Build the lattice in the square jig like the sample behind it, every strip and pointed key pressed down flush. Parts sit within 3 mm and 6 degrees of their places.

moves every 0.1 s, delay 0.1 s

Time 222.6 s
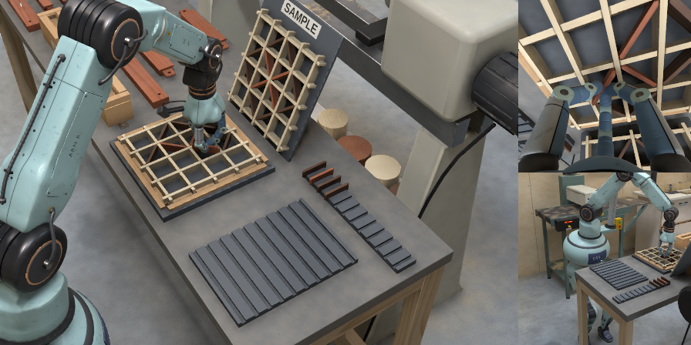C545 R470761534499600498523502597001t500489646i505504645m495505645e440645474

R500505500
R500504500
R500504500
R500503500
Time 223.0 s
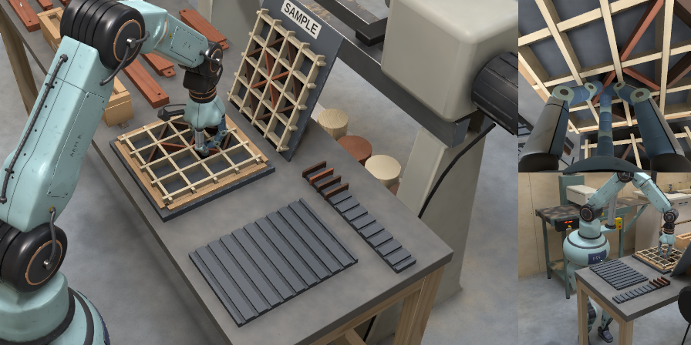C545 R470763534499600498523502597001t500489646i505504645m495505645e440646475

R500502500
hold
hold
R500500500
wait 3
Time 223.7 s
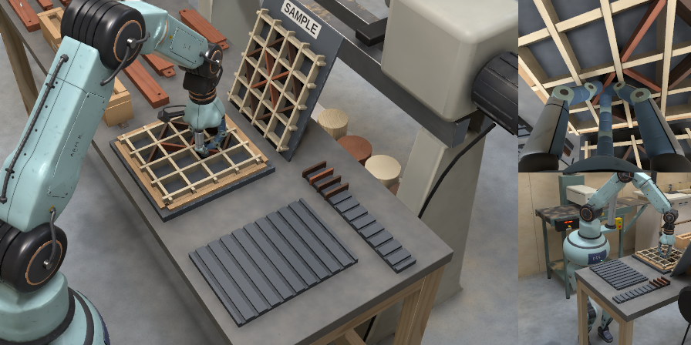C545 R470764534499600498523502597001t500489646i505504645m495505645e441646475

Rt500516491i482489486m518489486
R500501500t500503499i497498498m503498498
Rt500498500i502501500m498501500
Rt500497500i504502500m496502500
Rt500495499i508504500m492503500
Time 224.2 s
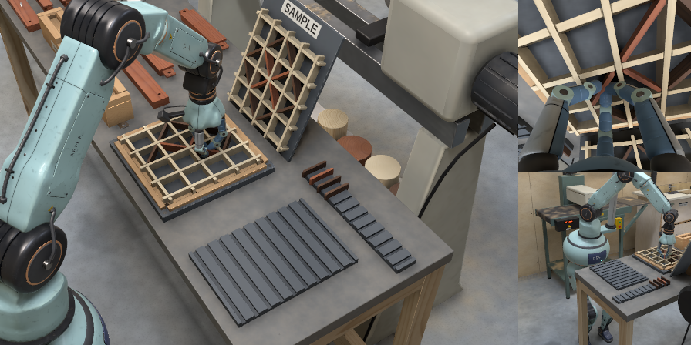C545 R470763534499600498523502597003t500487646i506505645m494505645e441646475

Rt500494500i510504502m490504502
Rt500497500i511505503m488505503
Ri512505504m487505504
Ri512506504m487505504
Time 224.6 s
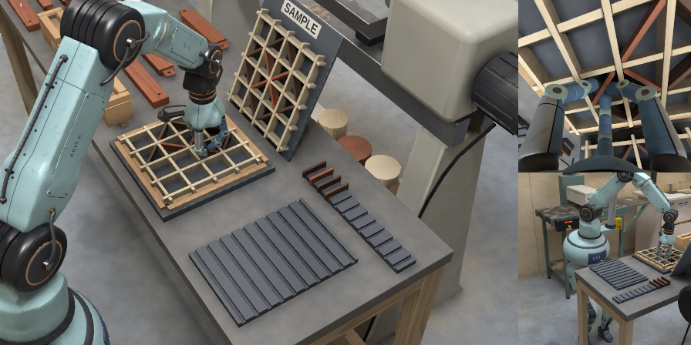C545 R470763534499600498523502597011t500481646i509506643m491506643e440646475

R500502501i513506505m487505505
R500501502m487506505
R500499502i513507505m487506505
R501496501i513507505m487507505
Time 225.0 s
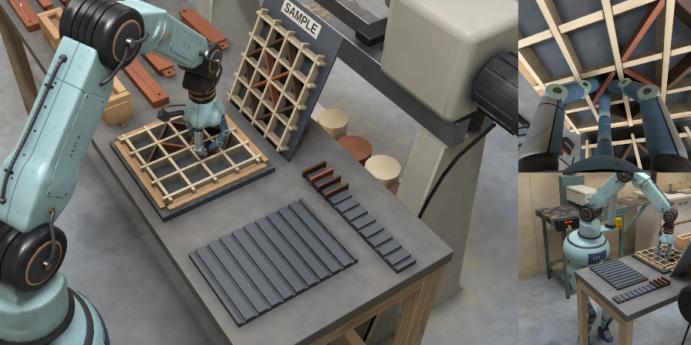C545 R469763534499600498523502597016t500481646i513507644m487507644e440645475

R503492500500499500500i512508505m489507505
R507489497500498500500
R513487492500496500500
R521489485500493500500t500500501i495498499m502500500
